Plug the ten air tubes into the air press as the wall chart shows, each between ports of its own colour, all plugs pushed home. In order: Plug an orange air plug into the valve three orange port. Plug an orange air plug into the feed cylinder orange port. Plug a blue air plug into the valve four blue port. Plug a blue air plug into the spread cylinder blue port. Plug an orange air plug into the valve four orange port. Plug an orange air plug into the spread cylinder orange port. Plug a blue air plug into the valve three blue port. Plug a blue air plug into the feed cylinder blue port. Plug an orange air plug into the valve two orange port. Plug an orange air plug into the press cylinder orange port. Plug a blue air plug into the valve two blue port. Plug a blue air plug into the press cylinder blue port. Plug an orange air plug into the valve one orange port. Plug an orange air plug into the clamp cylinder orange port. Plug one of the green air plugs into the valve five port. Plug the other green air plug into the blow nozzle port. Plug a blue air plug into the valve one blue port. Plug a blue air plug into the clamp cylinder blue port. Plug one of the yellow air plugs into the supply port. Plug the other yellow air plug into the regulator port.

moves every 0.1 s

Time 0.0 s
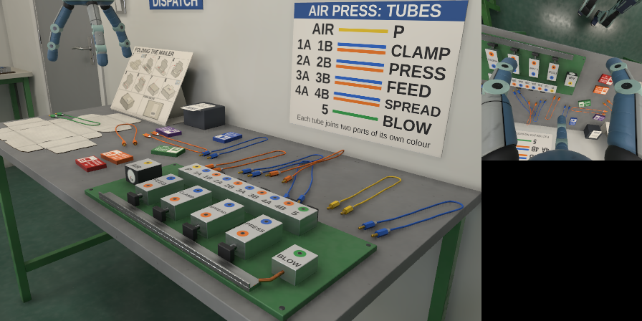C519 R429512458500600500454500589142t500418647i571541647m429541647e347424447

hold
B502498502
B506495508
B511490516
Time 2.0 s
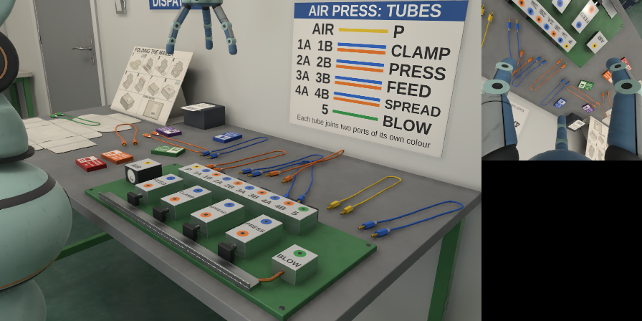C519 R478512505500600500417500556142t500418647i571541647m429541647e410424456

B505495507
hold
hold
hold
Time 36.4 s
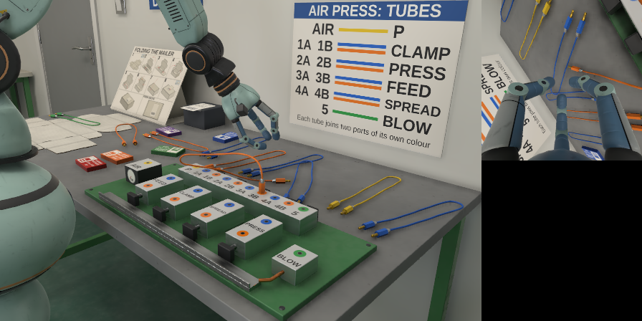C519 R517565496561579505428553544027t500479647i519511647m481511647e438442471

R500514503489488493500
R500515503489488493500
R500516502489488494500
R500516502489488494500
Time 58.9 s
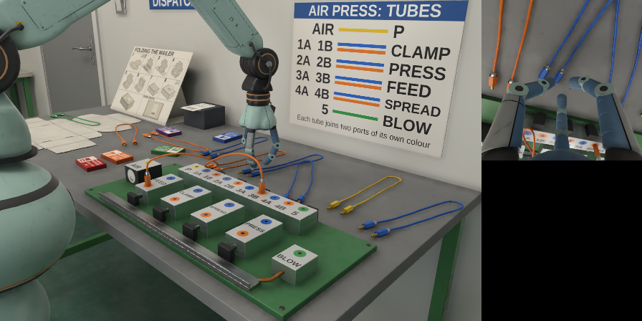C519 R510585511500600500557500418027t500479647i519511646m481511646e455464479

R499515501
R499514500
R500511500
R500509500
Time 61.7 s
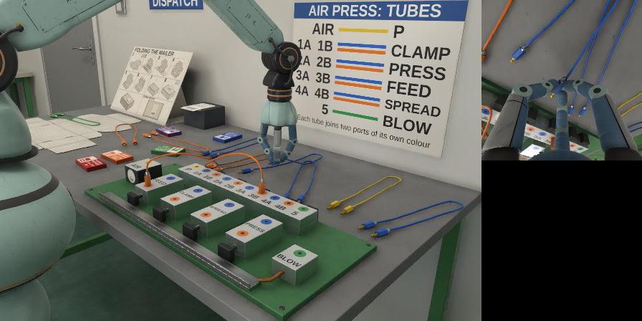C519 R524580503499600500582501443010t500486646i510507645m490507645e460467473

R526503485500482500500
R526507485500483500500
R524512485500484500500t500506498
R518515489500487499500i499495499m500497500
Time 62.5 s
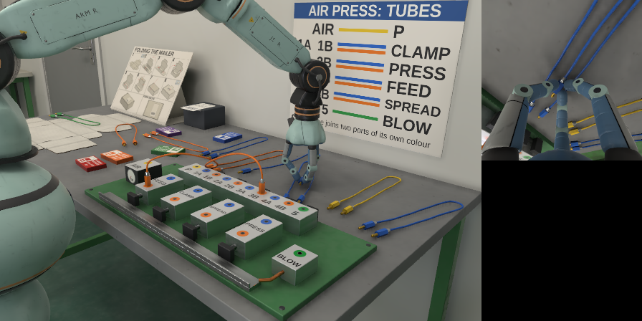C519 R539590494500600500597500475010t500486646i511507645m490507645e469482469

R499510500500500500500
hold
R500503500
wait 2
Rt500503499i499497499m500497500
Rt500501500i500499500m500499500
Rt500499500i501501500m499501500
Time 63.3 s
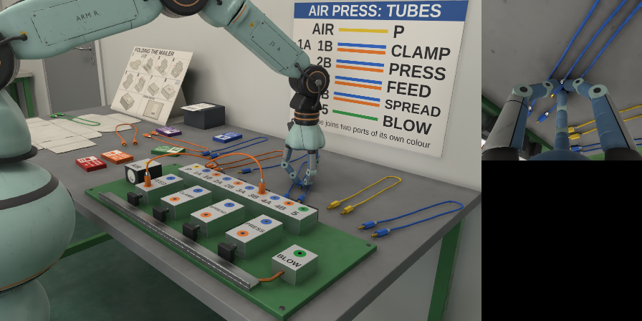C519 R539592494500600500597500475010t500486646i511507645m490507645e470483469

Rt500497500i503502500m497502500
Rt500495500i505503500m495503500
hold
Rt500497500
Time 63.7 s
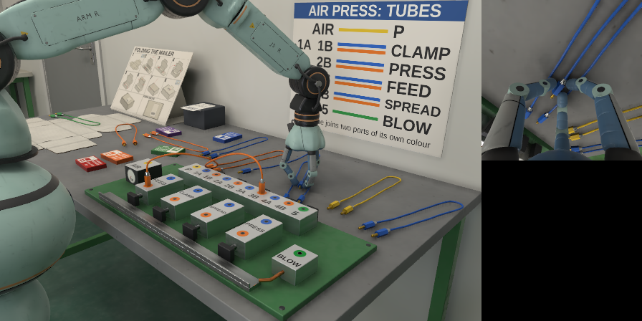C519 R539593494500600500597500475019t500482646i515509645m486510645e470483469

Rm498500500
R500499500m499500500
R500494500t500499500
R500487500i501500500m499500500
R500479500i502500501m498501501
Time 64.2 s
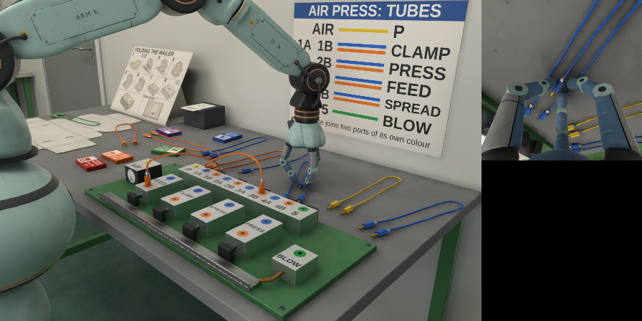C519 R539590494500600500597500475022t500480646i516510645m485510645e469481469

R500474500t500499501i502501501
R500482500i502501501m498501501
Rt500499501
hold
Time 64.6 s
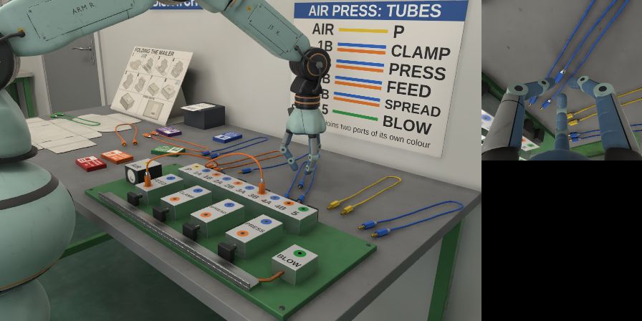C519 R539582494500600500597500475025t500479647i518510646m483510646e468477468

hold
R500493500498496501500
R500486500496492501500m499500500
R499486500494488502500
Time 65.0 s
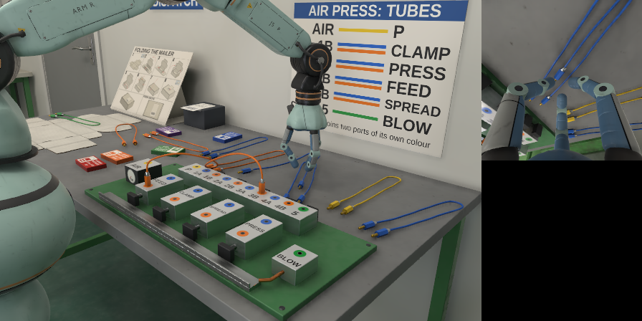C519 R539579494499600497598500481026t500479647i518510646m482511646e467476469

R499489500493485503500
R499492499492484504500
R498493498492484504500
R497494497492484504500
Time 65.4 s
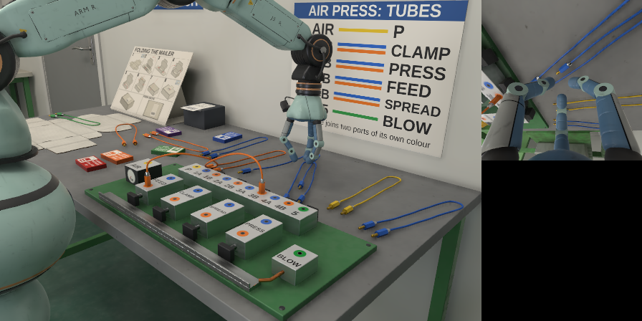C519 R538575493496599486600505504026t500479647i518511646m482511646e467479471

R496494497493484505500
R495496496493485506500
R496497496493485506500
R496498496493485506500
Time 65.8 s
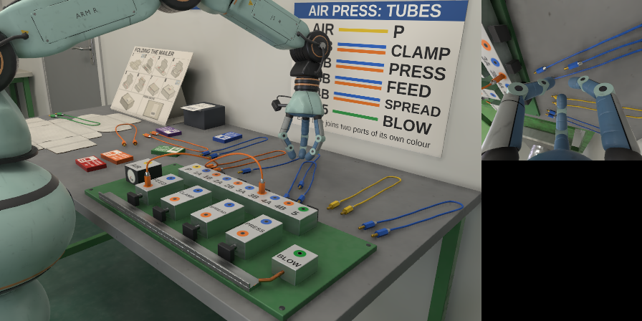C519 R536573491493596474595514527026t500479647i518511646m482511646e467481474

R495499496493485507500
R495499495493485507500
R496500495493485508500
R495501495493485508500
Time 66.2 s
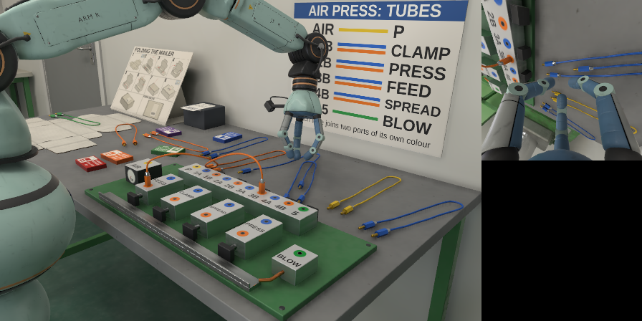C519 R534573489490592462584528546026t500479647i518511646m482511646e467485476

R495501496493486508500
R495501496494486509500
R495502496494486510500
R496503495494486510500
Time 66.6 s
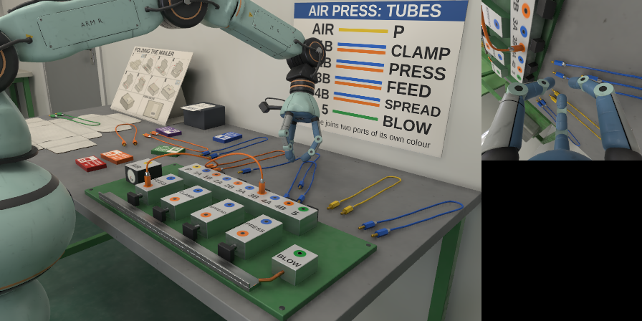C519 R532573486487586451568543560026t500479647i518511646m482511646e467490479

R496504495494487510500
R495505496494487511500
R496506496494487511500
R496507497494487511500
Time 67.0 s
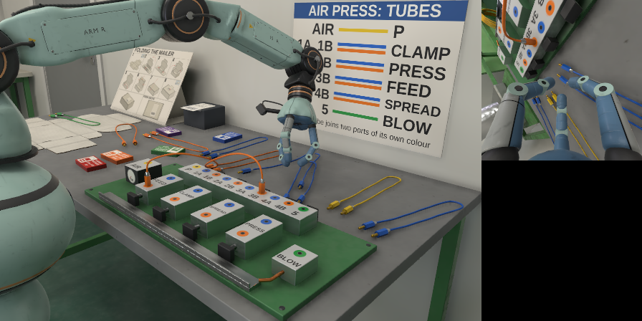C519 R530575484485580441546558567026t500479647i518511646m482511646e468497481

R497508497494488512500
R498510497494488512500
R498512498495489512500
R498516499496493508500
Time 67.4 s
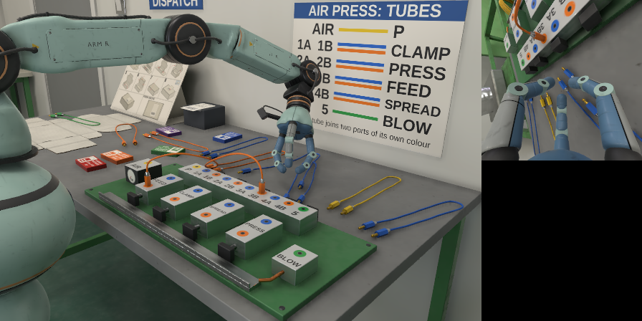C519 R529579483483571432522570568026t500479647i518511646m482511646e468509483

R499520500498497504500
R500514500
R500505499
hold
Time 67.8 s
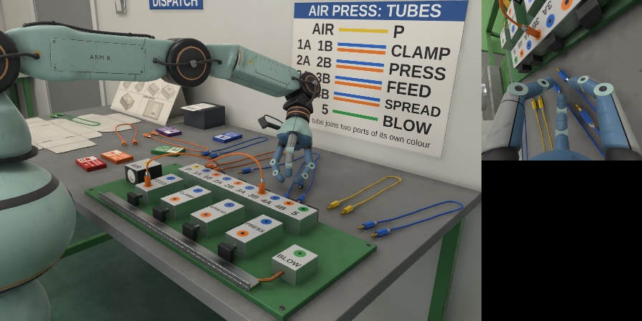C519 R528584483482570430517572567026t500479647i518511646m482511646e468519483

hold
R498505492
R496509485500502500500
R496510486500503500500
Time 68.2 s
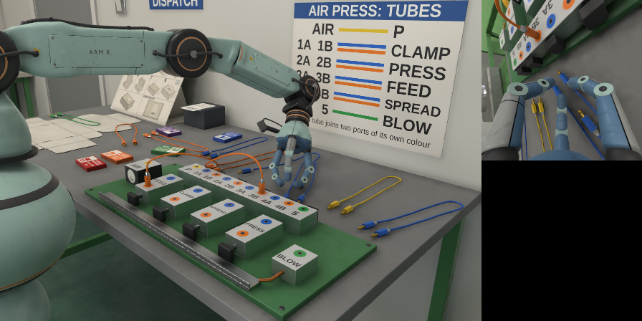C519 R527586479481569431518572567026t500479647i518511646m482511646e469514482

R497512490500502500500
R498512494
R499511496
R500509498
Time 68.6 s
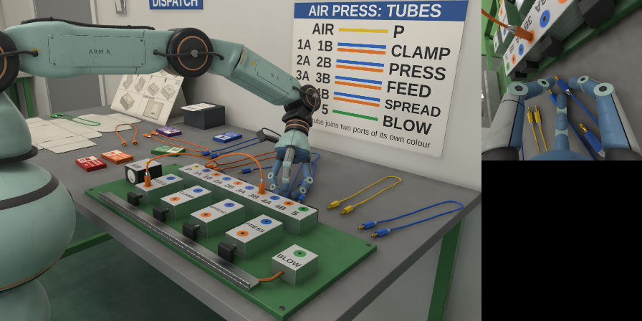C519 R526591476480569431519572567025t500479647i518510646m482510646e469514481

R500507499
R499507498i501503501m499503501
Rm499504502
Ri501506502m499506503
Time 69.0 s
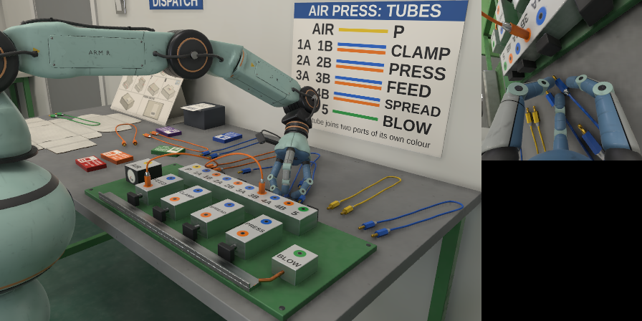C519 R526592476480570431520572567023t500479647i518506645m482506645e469515481

Ri502507503m499507503
Rt500504500i491499501m509499501
Ri486496496m515497495
Ri487497495m515498494
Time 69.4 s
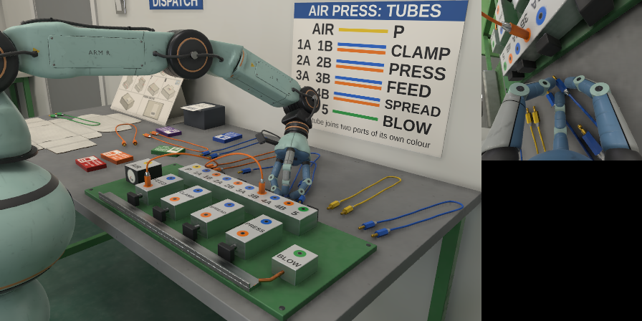C519 R526593476480570431519572567014t500482647i513504645m487504645e469515481

Ri494501497m508501496
R500502499i496504499m506504498
Rm505504499
Ri497504500m504505500
hold
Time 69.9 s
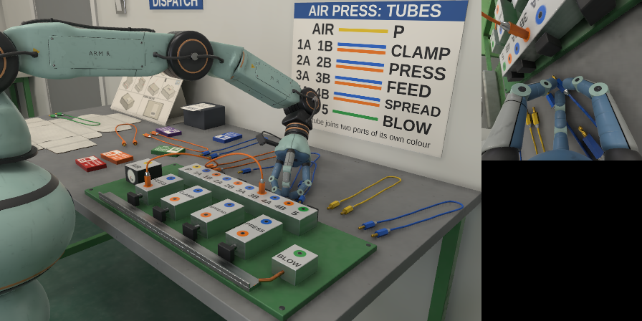C519 R526593476480569431519572567012t500483647i513503644m488503644e469515480

hold
hold
R500496500
R500489500
R499481500i495500498m506501498
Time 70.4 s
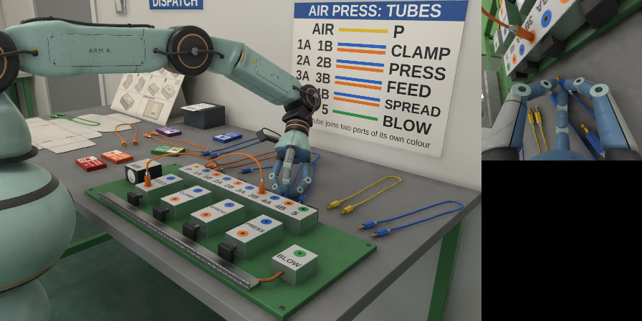C519 R526590476480569431519572567013t500483647i512507645m490508645e469513480

R499478500i494498498m506499497
R500485500i493498498m508498497
Ri491498498m510498496
Ri491499497m511497495
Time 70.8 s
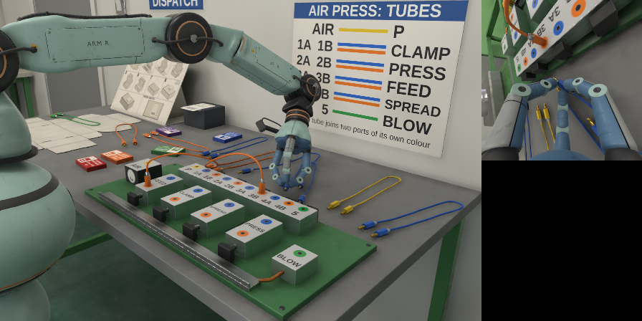C519 R526584476480569431519572567012t500483647i511505646m491508645e469507481

Ri490499496m512497494
hold
Ri491496497m508493497
Ri485493491m513490491
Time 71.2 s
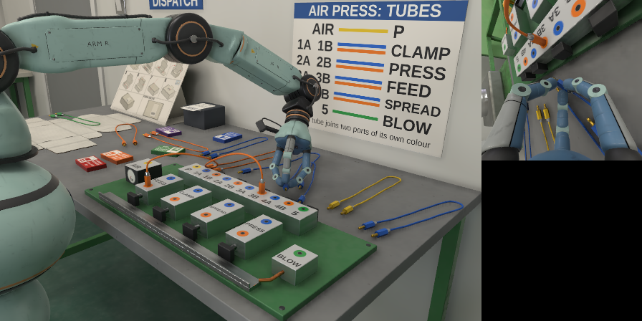C519 R526585476480569431519572567010t500483647i511504646m491506645e469507481

hold
Ri486497492m513495491
Ri486500493m514498492
Ri486502493
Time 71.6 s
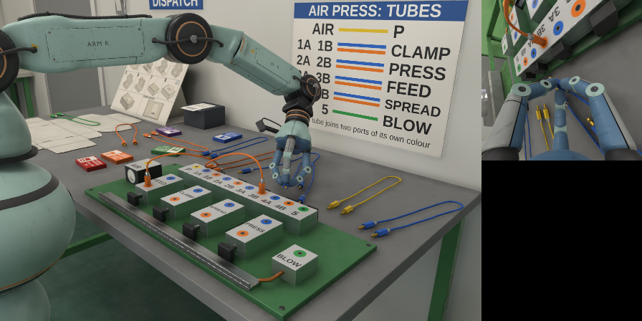C519 R526585476480569431519572567009t500483647i511499644m491502644e469507481

hold
hold
hold
hold
R500489500502500501500
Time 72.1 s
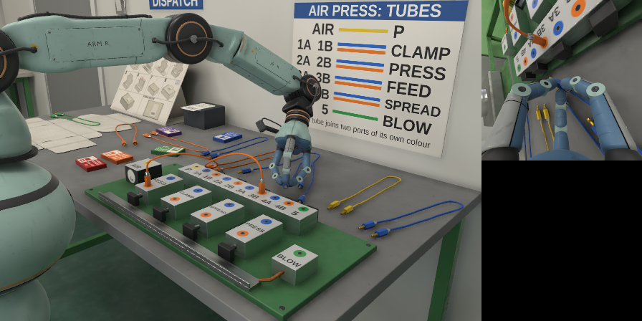C519 R526585476480569431519572567009t500483647i511500644m491503644e469507481

R500478500504500503500
R500475499509500506500
R501477499514500508500
R501478498516500508500
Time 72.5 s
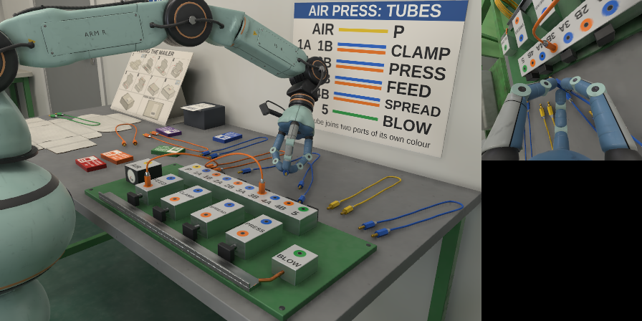C519 R526575476474576441514564576009t500483647i511500644m491503644e470496477

R501478499516500508500
R501480499516500508500
R501481498517499508500
R500481497517499507500
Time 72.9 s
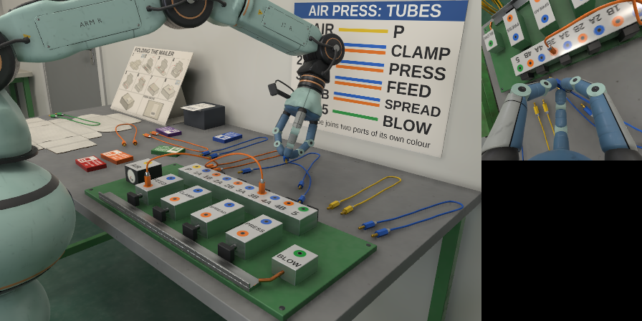C519 R526566476465585461506544590009t500483647i511500644m491503644e471488470

R500482497517499506500
R500483495517499506500
R499484493517498506500
R498485491518498505500
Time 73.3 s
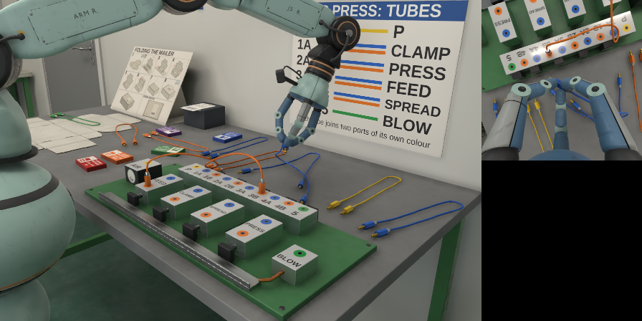C519 R526559474458589482501520598009t500483647i511500644m491503644e472481462

R498486490518499504500
R498489488517499504500
R497491486517498503500
R496493484518499502500
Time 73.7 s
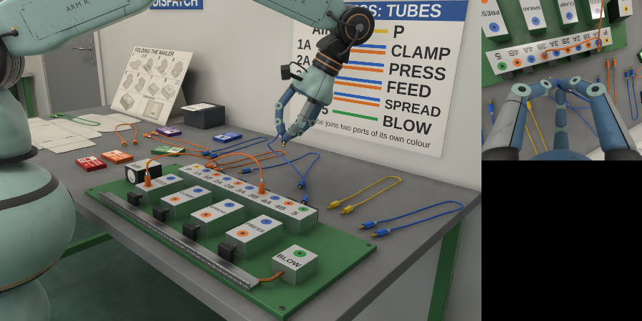C519 R525554470454588505498493600009t500483647i511500644m491503644e471474453

R496494483518499502500
R496497482518499502500
R496499482518499501500
R496500482518499500500
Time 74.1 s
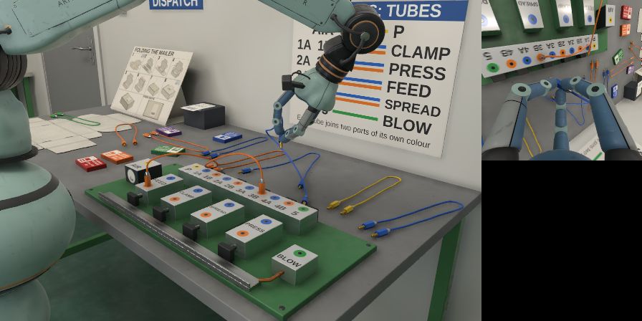C519 R523552463452583528496466594009t500483647i511500644m491503644e471471442

R496502482518499500500
R496504482518499499500
R496506483518500499500
R495510483518500499500
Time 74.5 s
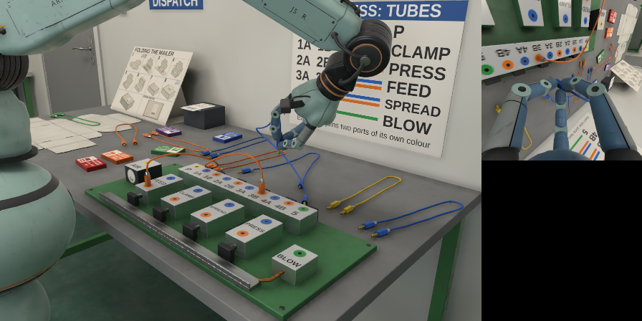C519 R521553456452573549495441581009t500483647i511500644m491503644e472472433

R495513484518500498500
R496516486518501497500
R497519489517501497500
R498523492515501497500
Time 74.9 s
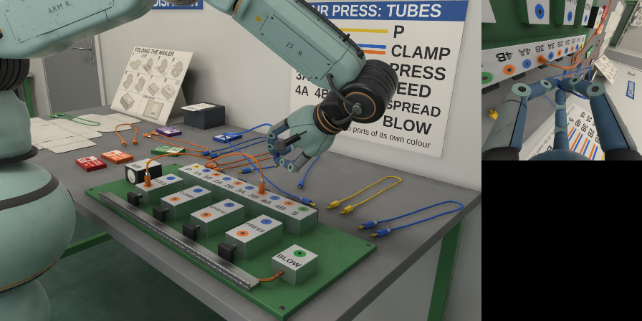C519 R519559450455558568492422562009t500483647i511500644m491503644e475479423

R499526495513501497500
R499526498507501498500
R499524500
R500514500
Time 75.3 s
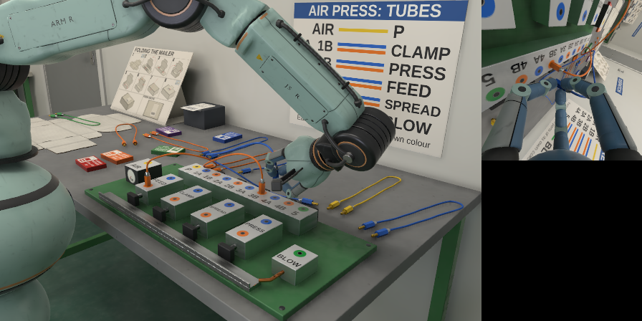C519 R519570449457551575490415552009t500483647i511500644m491503644e477488420

R500504500
hold
hold
R500504499501500501500
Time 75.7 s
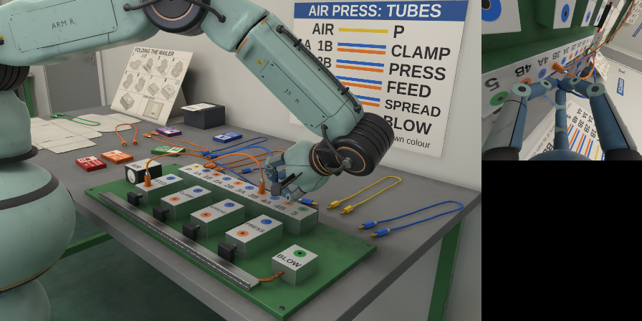C519 R519571449457551575490416553009t500483647i511500644m491503644e477489420

R500507498502500501500
R500507498
R500505499
R500505500
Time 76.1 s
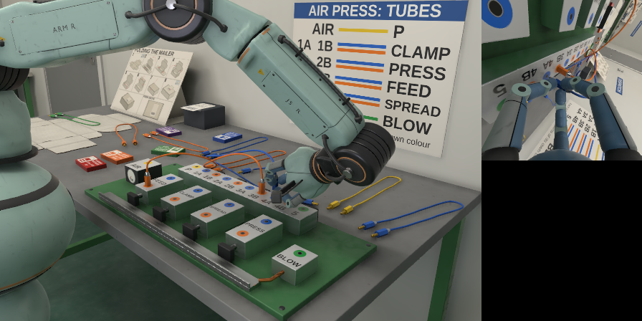C519 R519574448457550575491414551009t500483647i511500644m491503644e478492419

R500505500
R500504500
R500504500499500499500
R500502500495500497500
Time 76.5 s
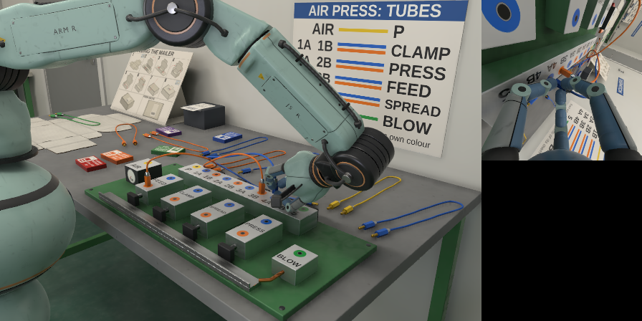C519 R519576448457550575491415552009t500483647i511501644m492503644e478493419

R500500500491500495500
R499499501489500494500
R499499501488500493500
R500499500487500493500
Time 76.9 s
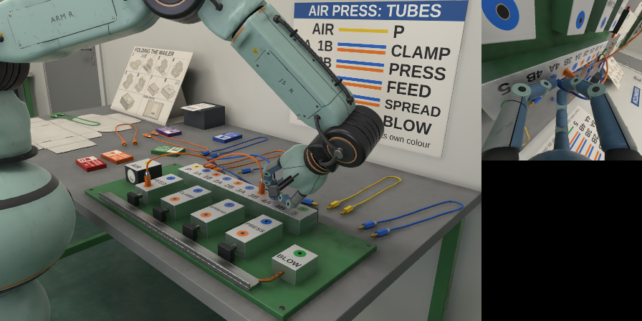C519 R519576449463565567484425564010t500483647i511502645m492505644e476482423

R500500499488500494500
R501504499493500496500
R501507499
hold
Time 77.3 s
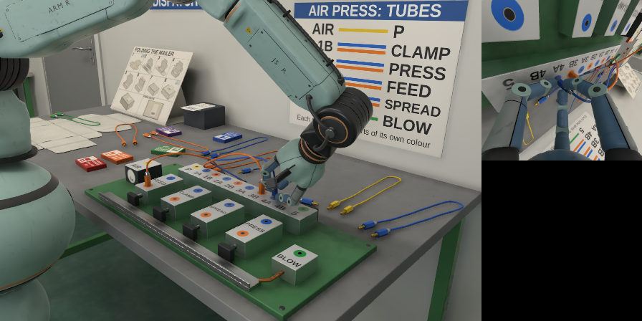C519 R519578448467574559480433572011t500483647i512504645m492507645e474477425

hold
hold
R500501500i489497494m510495494
R501499500i496499498m503498498
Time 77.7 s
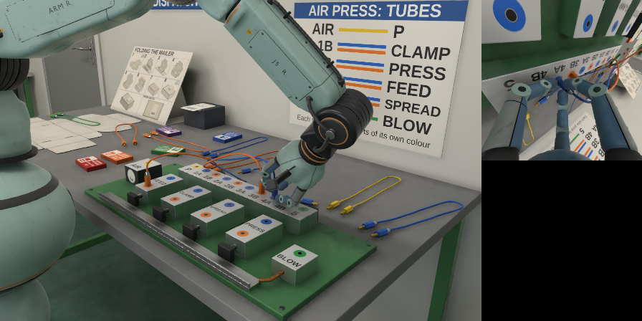C519 R519578448467574559479433572011t500483647i512504645m492507645e474477425

Rt500499500i501501500m499501500
R500498500499499500500t500496500i503502500m497502500
R499495501497499499500t500497500
R498493502496500497500m498502500
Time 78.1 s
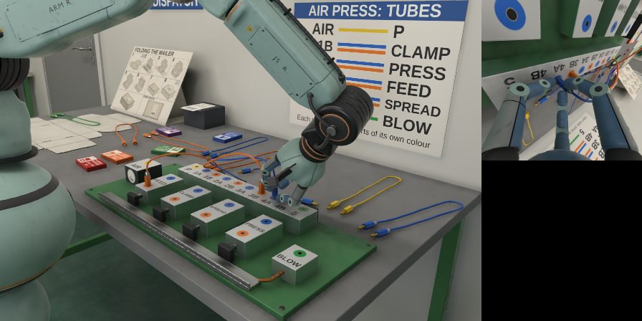C519 R519577448467575557478435573016t500480647i514505645m490508644e474475426

R497493502495500497500i502502501m497502501
R497493502495500497500i502503501m496502501
R499495502i502503501m496501501
Ri502503501m496501501
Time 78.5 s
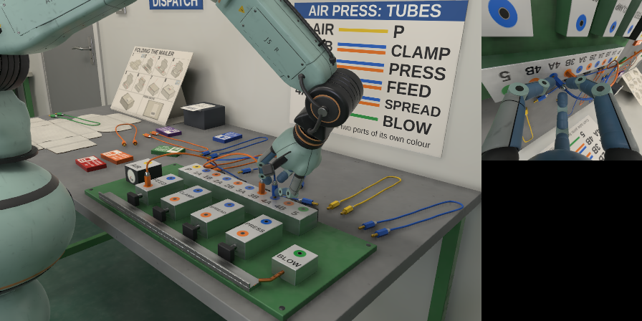C519 R518574449470580553476440577021t500480647i516507646m486510645e471469429

hold
hold
Rt500505500i487494495m512492495
Ri485492492m514491492
